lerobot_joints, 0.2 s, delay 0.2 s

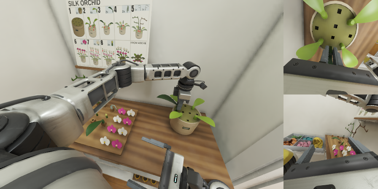R joints 32 31 -77 121 115 -23 80, 202 125 179, -24 97 2, 89 21 42, 110. L joints 86 21 -87 69 86 -90 -20, 541 104 154, 0 -1 -100, -93 -36 0, 14. Torso joints 479. Base. Head 35 36. Camera 111 51 517, 66 47 -59, 58 -82 0
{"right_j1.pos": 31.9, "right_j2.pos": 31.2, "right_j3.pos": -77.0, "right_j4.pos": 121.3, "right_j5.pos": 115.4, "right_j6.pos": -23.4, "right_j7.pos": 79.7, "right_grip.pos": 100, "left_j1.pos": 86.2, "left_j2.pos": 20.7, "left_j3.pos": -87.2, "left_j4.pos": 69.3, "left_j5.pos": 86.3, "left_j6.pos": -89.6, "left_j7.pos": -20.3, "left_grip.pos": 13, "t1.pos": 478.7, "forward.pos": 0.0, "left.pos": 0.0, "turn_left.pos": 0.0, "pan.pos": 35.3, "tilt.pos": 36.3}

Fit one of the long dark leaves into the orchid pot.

{"right_j1.pos": 31.9, "right_j2.pos": 31.2, "right_j3.pos": -77.0, "right_j4.pos": 121.3, "right_j5.pos": 115.4, "right_j6.pos": -23.4, "right_j7.pos": 79.7, "right_grip.pos": 100, "left_j1.pos": 84.0, "left_j2.pos": 20.5, "left_j3.pos": -87.8, "left_j4.pos": 68.9, "left_j5.pos": 84.8, "left_j6.pos": -87.6, "left_j7.pos": -20.5, "left_grip.pos": 0, "t1.pos": 478.7, "forward.pos": 0.0, "left.pos": 0.0, "turn_left.pos": 0.0, "pan.pos": 35.3, "tilt.pos": 36.3}
